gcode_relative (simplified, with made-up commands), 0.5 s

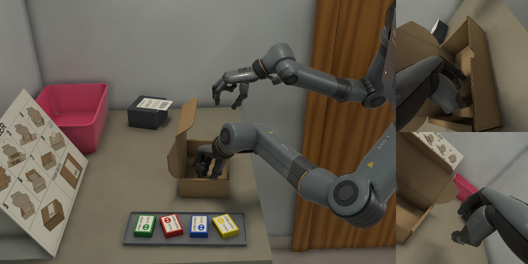R 569 -178 943, 35 4 -94, 93 12 35, 39, tips 16 19 124, 26 75 125, 6 74 125, -13 40 66. L 592 53 810, 25 14 -96, -55 83 -2, 33, tips 16 -26 124, 27 -82 126, 6 -68 125, -13 -40 67. Base. Camera 393 1103 1577, 18 -85 -50, -98 -19 -3

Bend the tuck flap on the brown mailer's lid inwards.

T1 G91 G1 X0.0 Y0.0 Z0.0 A0.0 B0.0 C0.0 S39.0
T2 G91 G1 X-17.6 Y54.8 Z48.4 A-0.7 B-0.7 C0.0 S83.1
T2 M100 (thumb) 0.0 22.4 0.2
T2 M100 (index) -0.1 -5.3 -0.7
T2 M100 (middle) 0.0 -22.3 0.2
M100 (base) 0.1 0.0 -0.1
